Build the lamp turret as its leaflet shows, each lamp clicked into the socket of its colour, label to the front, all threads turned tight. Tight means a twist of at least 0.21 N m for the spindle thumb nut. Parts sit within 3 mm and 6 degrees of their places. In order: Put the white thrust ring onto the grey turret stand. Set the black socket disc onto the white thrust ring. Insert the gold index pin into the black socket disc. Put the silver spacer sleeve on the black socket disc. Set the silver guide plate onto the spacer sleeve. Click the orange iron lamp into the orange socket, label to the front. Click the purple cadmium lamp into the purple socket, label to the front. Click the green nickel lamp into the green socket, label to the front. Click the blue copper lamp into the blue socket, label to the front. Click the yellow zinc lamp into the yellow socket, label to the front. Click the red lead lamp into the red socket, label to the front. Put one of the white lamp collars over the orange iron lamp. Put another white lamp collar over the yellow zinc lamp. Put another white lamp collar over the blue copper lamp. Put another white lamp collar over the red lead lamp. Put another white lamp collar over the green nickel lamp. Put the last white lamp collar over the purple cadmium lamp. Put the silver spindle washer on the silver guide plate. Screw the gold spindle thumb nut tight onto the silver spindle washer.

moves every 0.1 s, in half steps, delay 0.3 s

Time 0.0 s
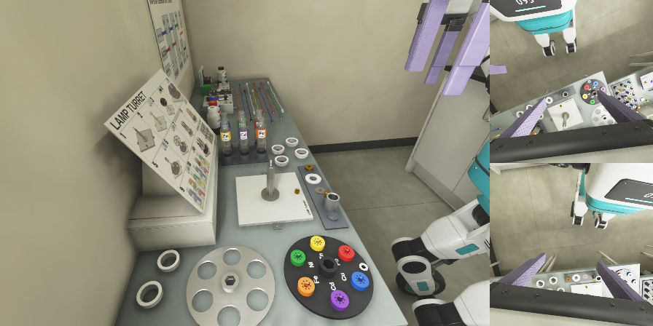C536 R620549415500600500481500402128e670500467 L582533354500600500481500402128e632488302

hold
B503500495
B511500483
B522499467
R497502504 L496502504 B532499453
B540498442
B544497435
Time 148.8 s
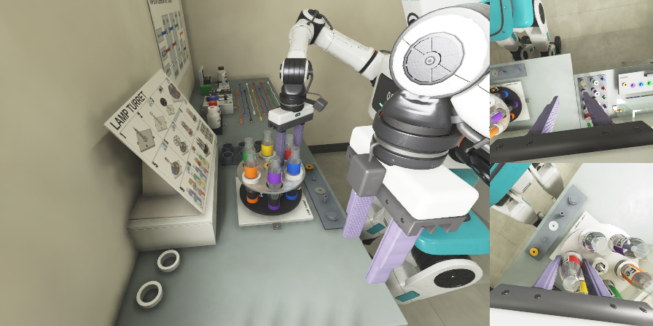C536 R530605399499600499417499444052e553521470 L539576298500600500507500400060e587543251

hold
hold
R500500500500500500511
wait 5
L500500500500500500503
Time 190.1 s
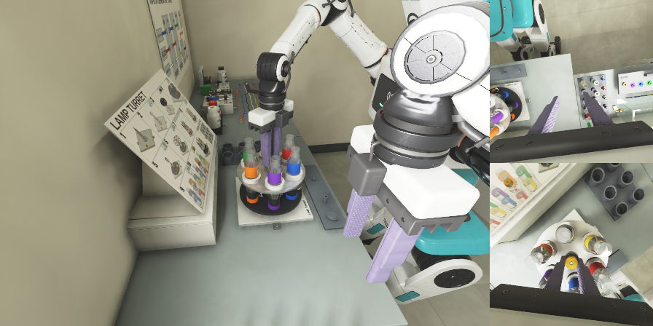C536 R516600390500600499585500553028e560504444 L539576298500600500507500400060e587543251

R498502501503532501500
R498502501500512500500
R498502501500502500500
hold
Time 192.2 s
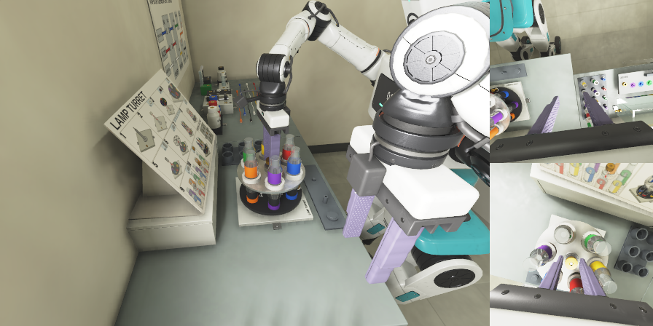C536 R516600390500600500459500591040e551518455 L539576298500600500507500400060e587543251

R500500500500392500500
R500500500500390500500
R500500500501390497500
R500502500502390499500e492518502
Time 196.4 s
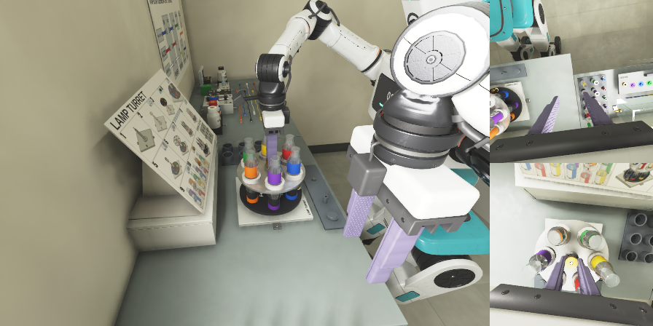C536 R516600390501600499519501598029e554513452 L539576298500600500507500400060e587543251

R496500502503610501500
R496500502503610501500
R496500502503602501511
R496500502503568501500
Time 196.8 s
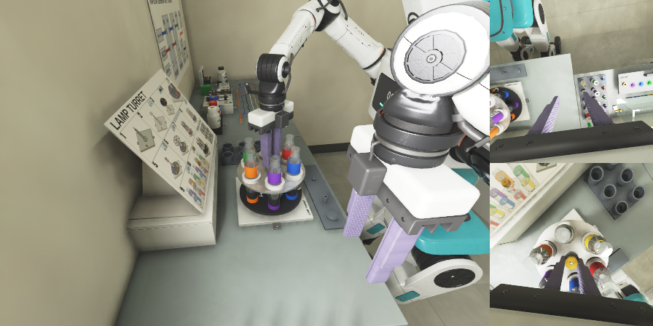C536 R516600390500600499585500553029e558507447 L539576298500600500507500400060e587542251

R498500501503532501500
hold
R500500500500502500500
hold
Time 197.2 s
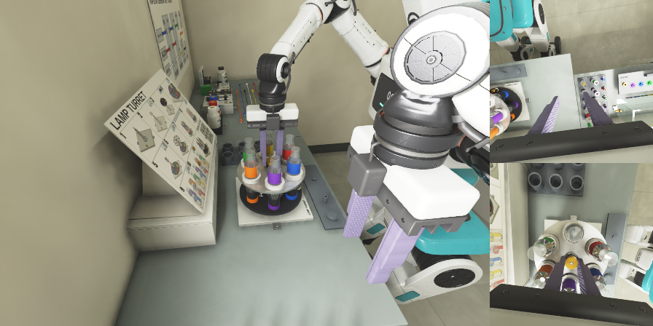C536 R516600390500600500600500493031e561503442 L539576298500600500507500400060e587542251

R501500502
hold
hold
hold
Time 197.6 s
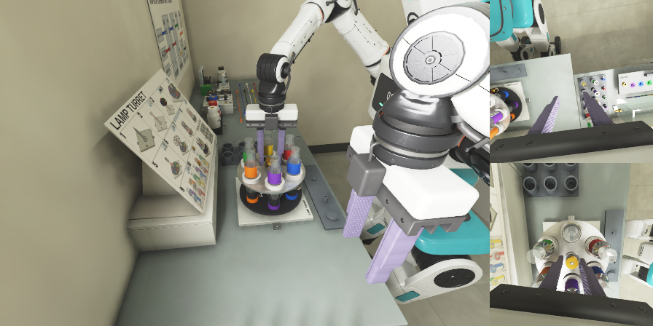C536 R516600390500600500600500490040e561503442 L539576298500600500507500400060e587542251

R500500500500454500500
R500500500500406500500
R500502500502390499500
R500502500502392499500
R500500500500392500500
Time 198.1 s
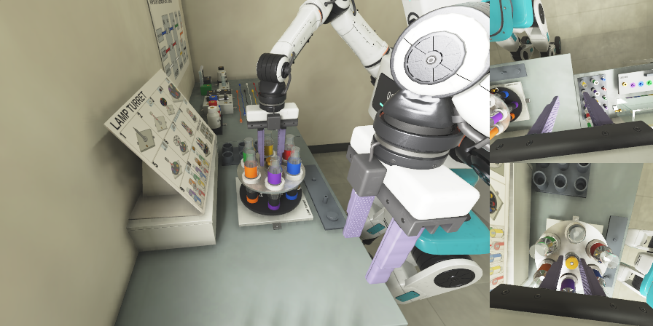C536 R516600390500600500597500525040e559505445 L539576298500600500507500400060e587542251

R500500500500390500500e484524521
R500500500499390498500
R501500497499390498500
R500500500500390500500
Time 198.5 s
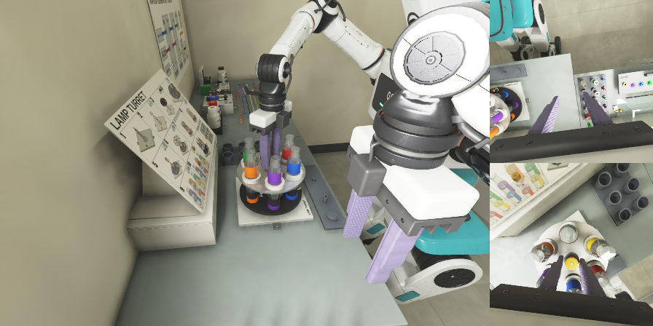C536 R516600390500600500547500588040e555511451 L539576298500600500507500400060e587543251

R500500500500390500500
R500500500500392500500e489522510
R500502500500392500500
R502500499500390500500
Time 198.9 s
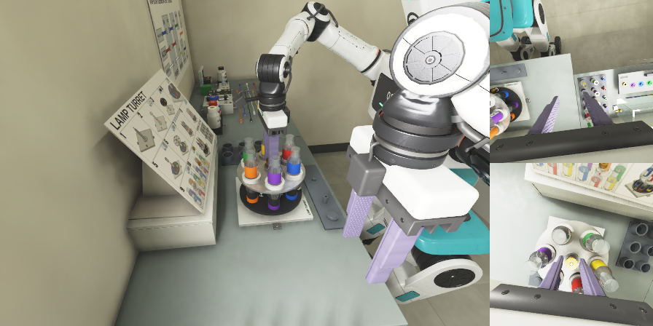C536 R516600390500600500465500594040e551518455 L539576298500600500507500400060e587543251

R500500500500390500500 L500500500
R500500500502390499500e491520504
R500502500501390497500
R500500500499390498500
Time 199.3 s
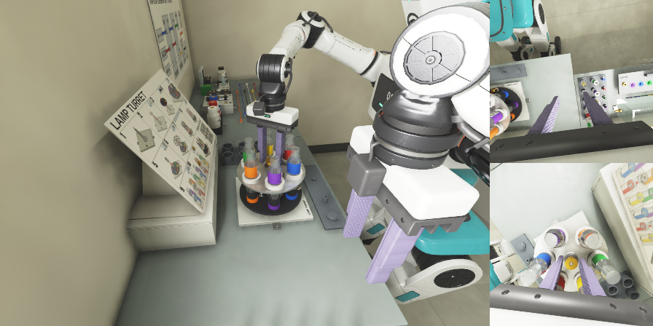C536 R516600390500600500407500538040e549523457 L539576298500600500507500400060e587543251

R500500500500390500500
R500500500500390500500e495516503
R500500500500392500500
R500500500502392499500
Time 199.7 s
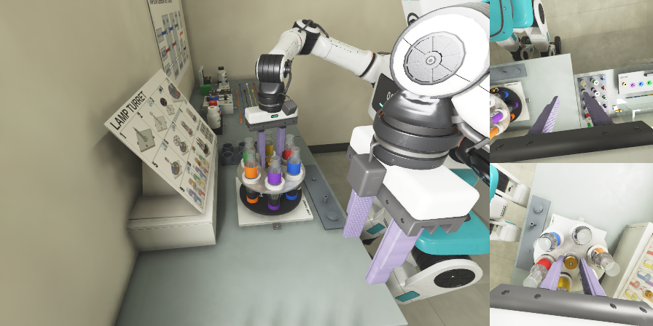C536 R516600390500600500410500456040e547528458 L539576298500600500507500400060e587543251

R500500500502390499500
R500502500499390498500
R500500500500390500500e496510502
R500500500500390500500
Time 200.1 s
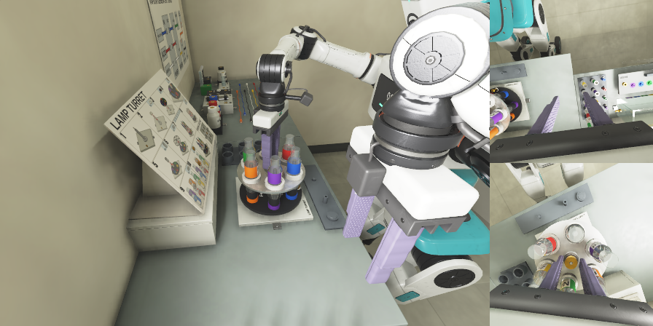C536 R516600390500600501472500404040e545532459 L539576298500600500507500400060e587543251

R500500500500396500460
R500502500500432500500
R500500500500468500500
hold
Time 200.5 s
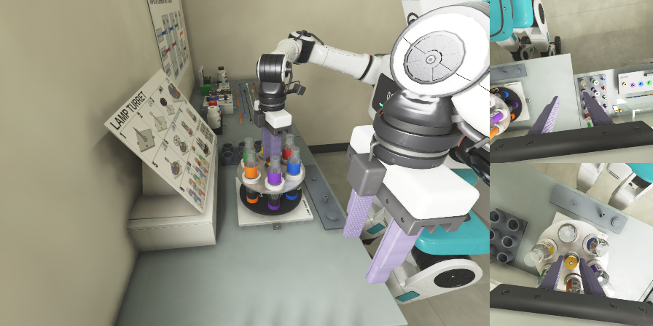C536 R516600390500600500551500414040e544536459 L539576298500600500507500400060e587543251

hold
hold
hold
hold
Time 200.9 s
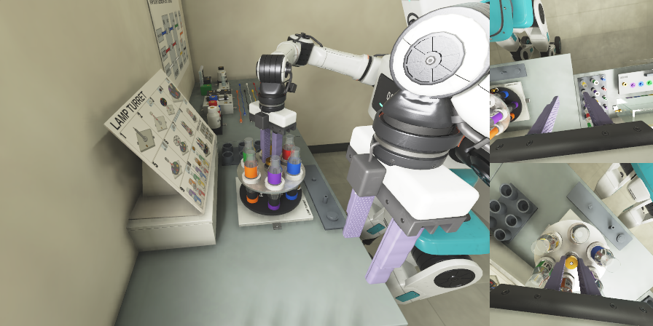C536 R516600390500600500562500422029e544536459 L539576298500600500507500400060e587543251

R500500500500546500500
R500500500500592500500
R500500500500608500500e504480496
R500500500500610500500
R500500500500610500500
R502500499500610500500
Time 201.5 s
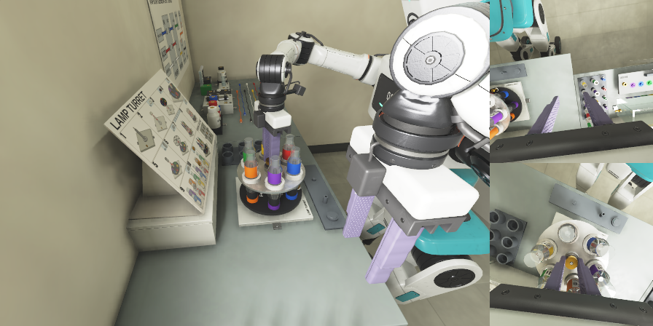C536 R516600390500600500512500401029e545534459 L539576298500600500507500400060e587543251

R502500499500610500500e507478496
R501500497500610500500
R501500497500610500500
R499500498500608500500
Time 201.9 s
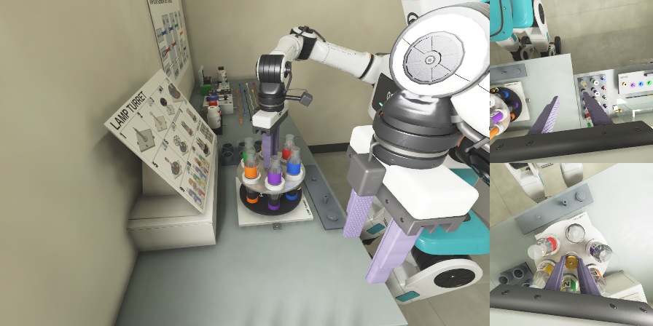C536 R516600390500600500435500424029e546530459 L539576298500600500507500400060e587543251

R499500498500608500500e509476491
R499500498500610500500
R499500498500610500500
R498500496501610502500
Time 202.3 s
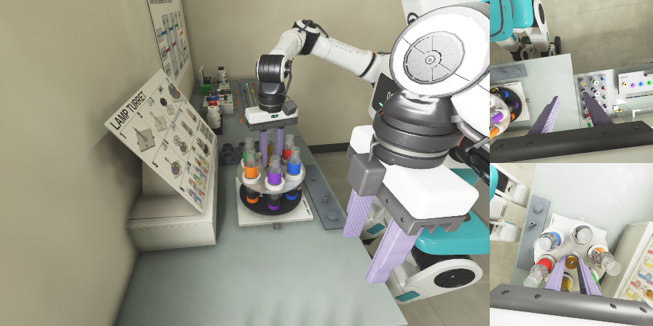C536 R516600390500600500400500497029e548526458 L539576298500600500507500400060e587543251

R498500496501610502500
R496500497501610502500e512474487
R497500499501610502500
R497500499501610502500
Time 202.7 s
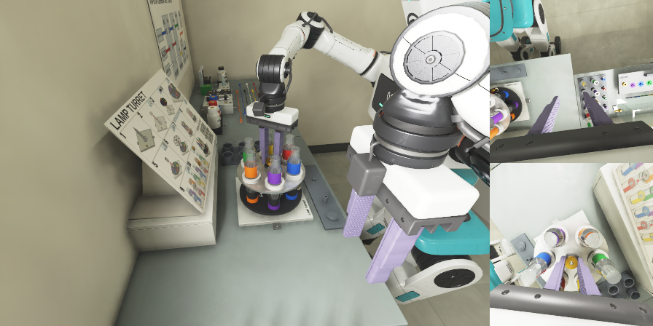C536 R516600390501600500431500572029e550521456 L539576298500600500507500400060e587543251

R497500499501610502500e518468482
R496500500501610502500
R496500500501610502500
R496500500501610502500
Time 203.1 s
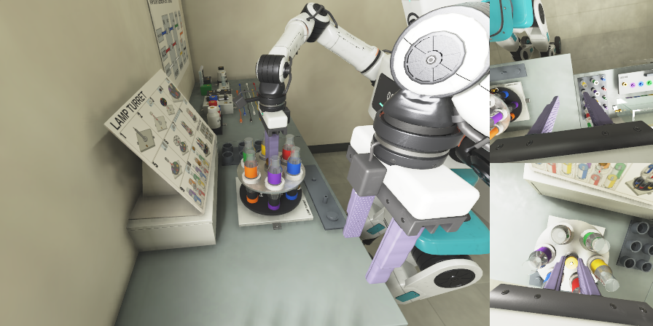C536 R516600390501600499507501600029e553515453 L539576298500600500507500400060e587543251

R496500500501610502500
R496500502503610501500
R496500502503610501500
R496498502503602501511e523472466
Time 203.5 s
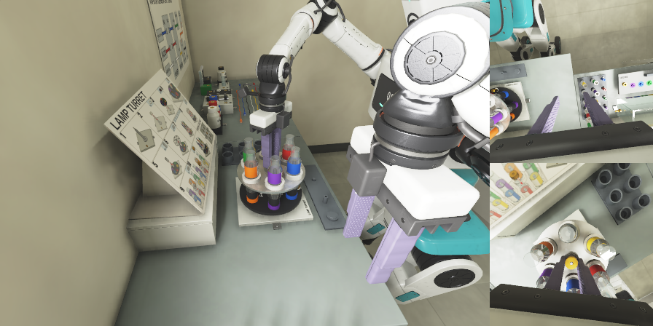C536 R516601390500600499579500561029e556509449 L539576298500600500507500400060e587543251

R496498502501568502500
R496498502501532502500
R498498501500512500500
hold
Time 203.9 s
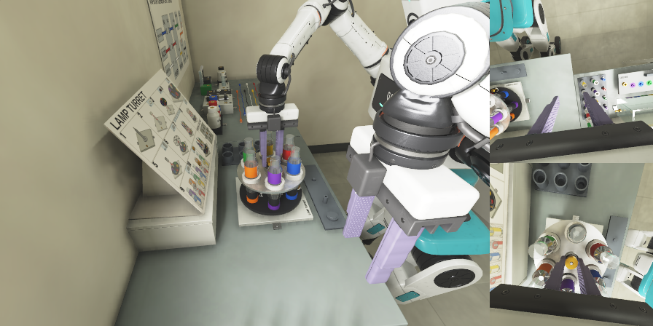C536 R516601390500600499600500496029e560504443 L539576298500600500507500400060e587543251

hold
hold
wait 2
R500502500502452499500
R500502500502406499500
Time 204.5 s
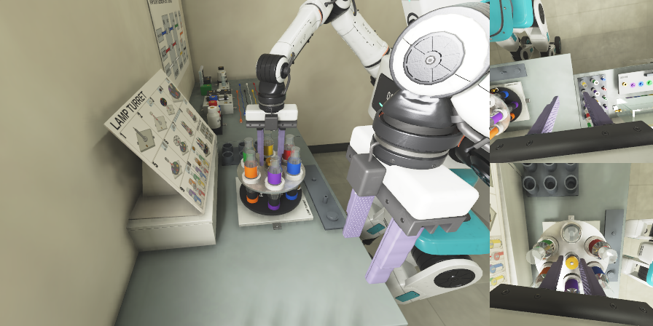C536 R516600390500600499600500491040e561504443 L539576298500600500507500400060e587543251

R499500503500392500500
R501500502500392500500
R500500500500390500500
R499500498500390500500
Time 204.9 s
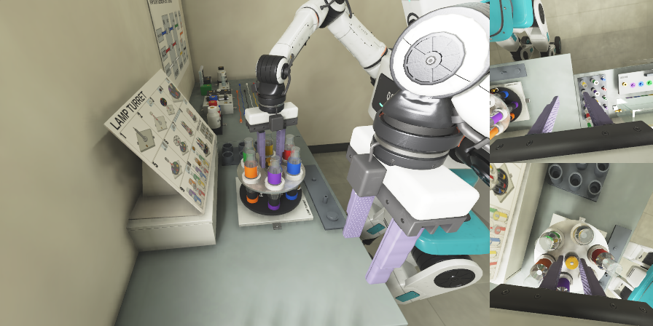C536 R516600390500600500589500545040e557508447 L539576298500600500507500400060e587543251

R500500500500390500500e485524519
R500500500500390500500
R500500500499390498500
R500502500499390498500
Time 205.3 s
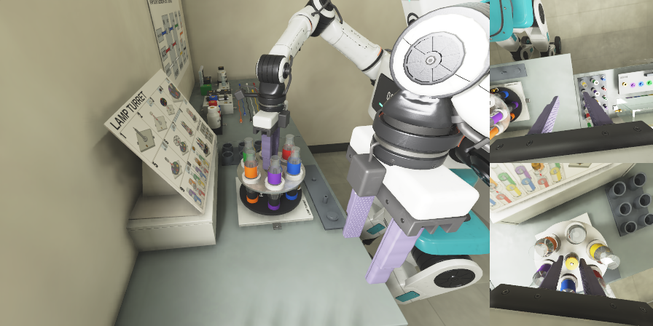C536 R516600390500600500527500596040e553514452 L539576298500600500507500400060e587543251

R500500500500392500500e489522510
R502500499500390500500
R502500499500390500500
R500502500500390500500
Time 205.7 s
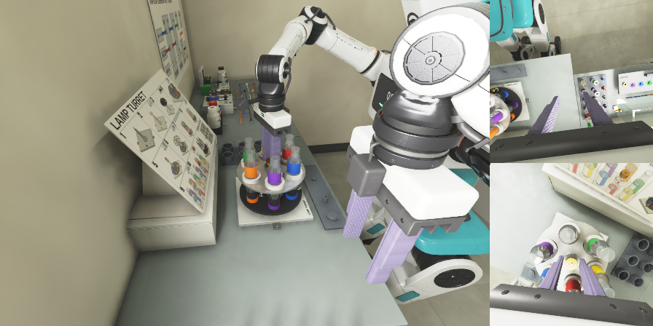C536 R516600390500600500447500585040e550520455 L539576298500600500507500400060e587543251

R500500500500390500500e491520504
R500500500502390499500
R500500500502390499500
R500500500499390498500
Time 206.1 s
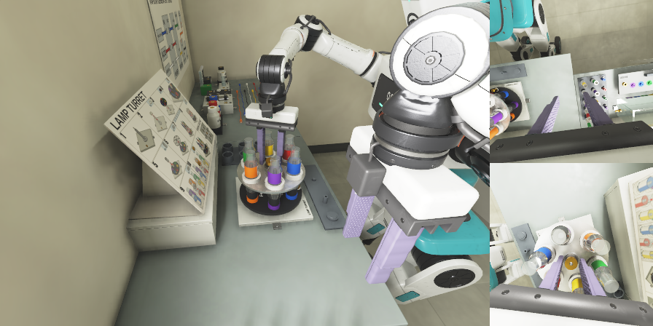C536 R516600390500600500401500517040e548525457 L539576298500600500507500400060e587543251

R500500500499390498500e494518505
R500500500500390500500
R500500500500392500500
R500500500500392500500
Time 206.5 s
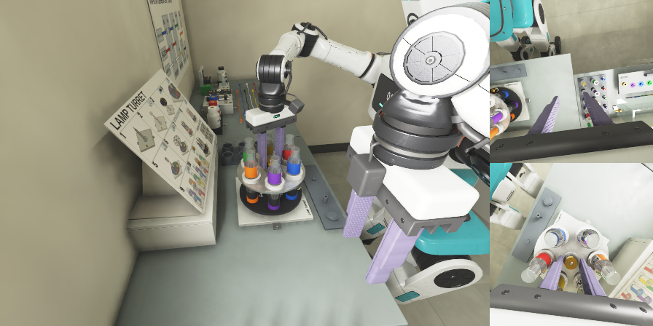C536 R516600390500600500422500438040e546530458 L539576298500600500507500400060e587543251

R500500500502390499500
R500502500502390499500e496510497
R500500500500390500500
R500500500500396500460
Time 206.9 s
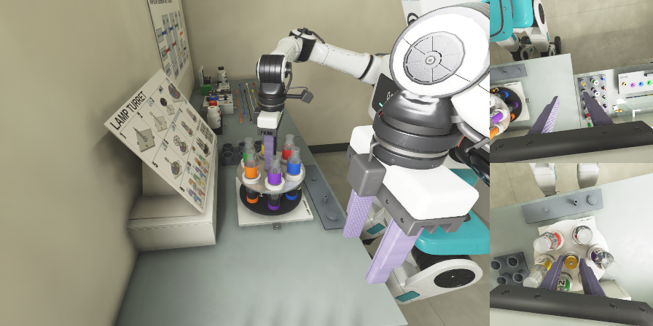C536 R516600390500600500493500400040e545534459 L539576298500600500507500400060e587543251

R500500500500430500500
R500500500500468500500
R500500500500490500500
hold
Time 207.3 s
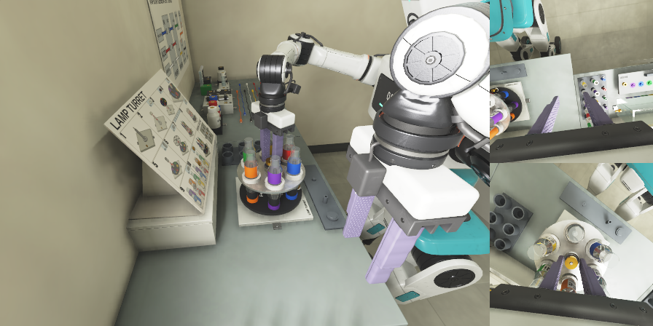C536 R516600390500600500560500420034e544536459 L539576298500600500507500400060e587543251

hold
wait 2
R500500500500546500500
R500500500500592500500
R500500500500608500500e505480497
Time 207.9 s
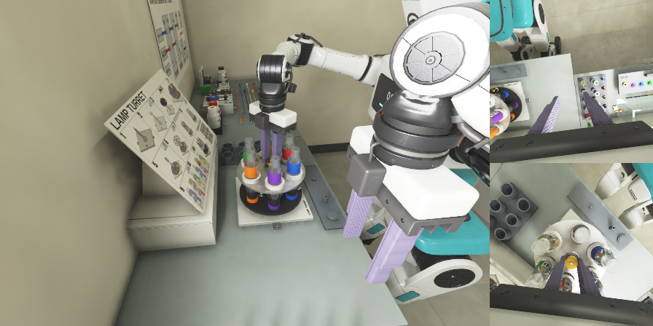C536 R516600390500600500563500423028e544537459 L539576298500600500507500400060e587543251

R500500500500610500500
R502500499500610500500
R502500499500610500500
R502500499500610500500
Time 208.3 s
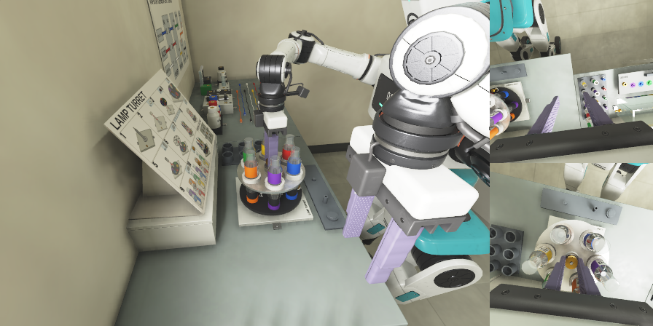C536 R516600390500600500493500400028e545533459 L539576298500600500507500400060e587543251

R501500497500610500500e506478495
R501500497500610500500
R501500497501610502500
R499500498501610502500
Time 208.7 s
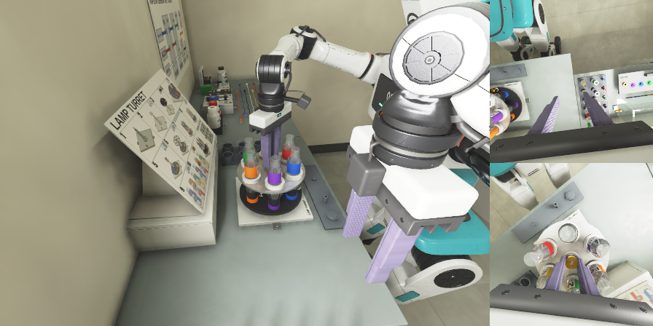C536 R516600390500600500421500439028e546530459 L539576298500600500507500400060e587543251

R499500498500610500500e510476493
R498500496498610501500
R498500496499610503500
R498500496501610502500
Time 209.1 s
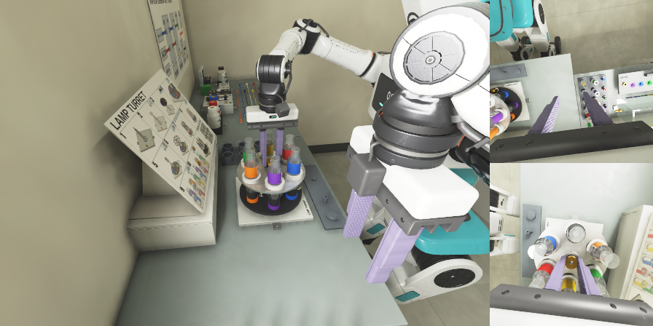C536 R516601390501600500402501517028e548525457 L539576298500600500507500400060e587543251

R496500497501610502500
R496500497499610503500e514470488
R496500497499610503500
R497500499501610502500
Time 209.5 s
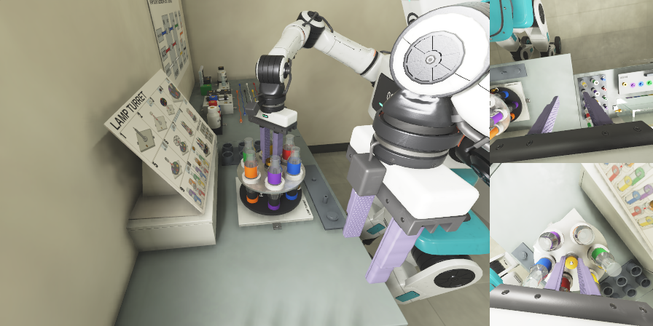C536 R516601390501600500447500585028e550520456 L539576298500600500507500400060e587543251

R496500500501610502500
R496500500501610502500
R496500500501610502500e521468474
R496500500501610502500
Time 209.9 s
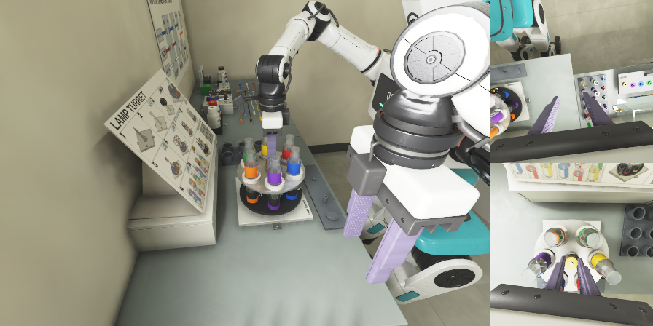C536 R516601390501600499527501596028e553514453 L539576298500600500507500400060e587543251

R496500502503612501500
R496500502503610501500
R496500502503604501512
R496500502503570501500
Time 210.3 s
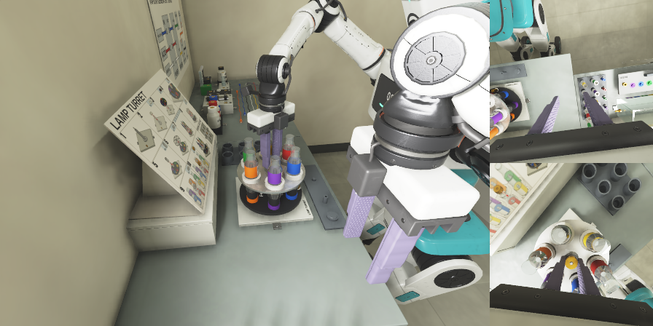C536 R516601390500600499590500544028e557508448 L539576298500600500507500400060e587543251

R496500502503532501500
hold
R501500502500502500500
hold
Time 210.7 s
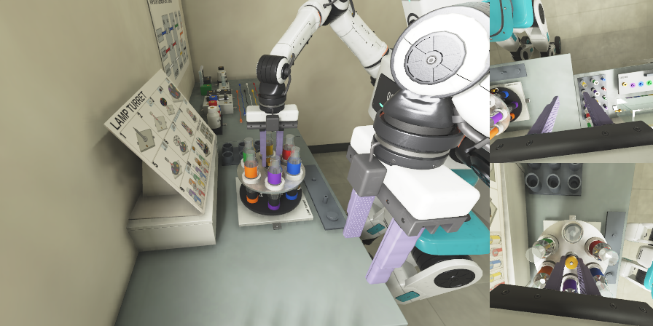C536 R516601390500600500600500492040e560505444 L539576298500600500507500400060e587543251

hold
hold
hold
R502500499500454500500
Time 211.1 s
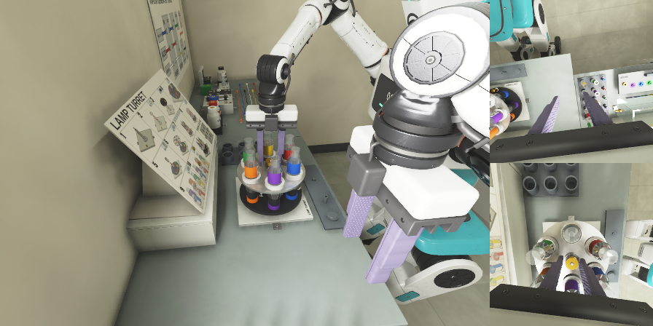C536 R516601390500600500600500491040e560504444 L539576298500600500507500400060e587543251

R502500499500406500500
R500502500500390500500
R500502500502390499500
R500500500502390499500
R498500501500390500500
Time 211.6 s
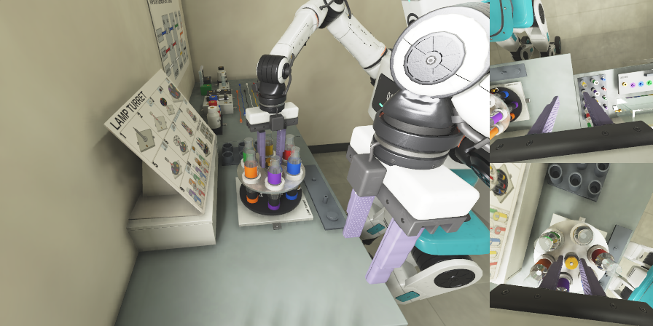C536 R516601390500600500589500545040e557508448 L539576298500600500507500400060e587543251

R500500500499390498500e485524519
R500500500499390498500
R499500498500390500500
R500502500500390500500
